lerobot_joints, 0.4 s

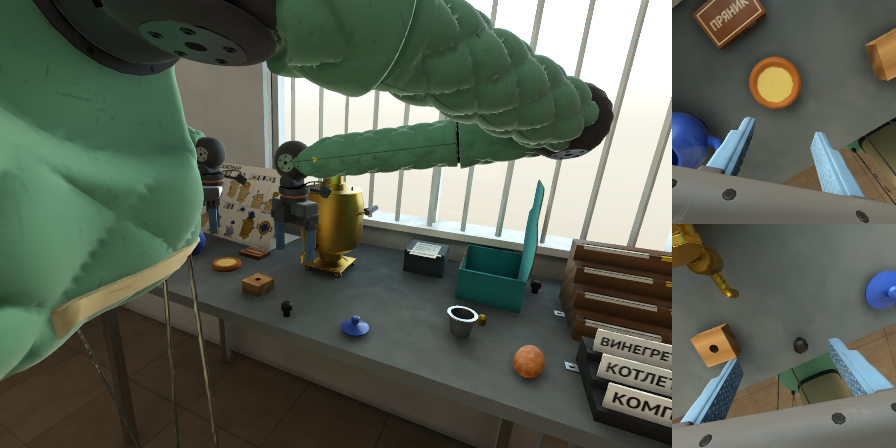R joints 78 38 -104 132 -112 80 -69, 491 -57 148, 0 0 -100, -25 -97 0, 90. L joints 94 58 -121 129 73 -67 24, 552 256 142, 0 -1 -100, -77 -64 1, 59. Torso joints 785. Base. Camera -143 -465 437, 87 41 -28, 44 -90 3
{"right_j1.pos": 78.4, "right_j2.pos": 38.3, "right_j3.pos": -104.4, "right_j4.pos": 132.1, "right_j5.pos": -111.9, "right_j6.pos": 80.5, "right_j7.pos": -68.9, "right_grip.pos": 82, "left_j1.pos": 93.9, "left_j2.pos": 58.2, "left_j3.pos": -121.2, "left_j4.pos": 129.3, "left_j5.pos": 72.8, "left_j6.pos": -66.9, "left_j7.pos": 24.0, "left_grip.pos": 54, "t1.pos": 785.4, "forward.pos": 0.0, "left.pos": 0.0, "turn_left.pos": 0.0}

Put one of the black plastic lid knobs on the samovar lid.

{"right_j1.pos": 72.8, "right_j2.pos": 38.1, "right_j3.pos": -109.7, "right_j4.pos": 132.8, "right_j5.pos": -121.5, "right_j6.pos": 78.3, "right_j7.pos": -69.3, "right_grip.pos": 82, "left_j1.pos": 93.7, "left_j2.pos": 58.2, "left_j3.pos": -121.2, "left_j4.pos": 129.1, "left_j5.pos": 72.7, "left_j6.pos": -66.7, "left_j7.pos": 24.0, "left_grip.pos": 54, "t1.pos": 786.8, "forward.pos": 0.0, "left.pos": 0.0, "turn_left.pos": 0.0}
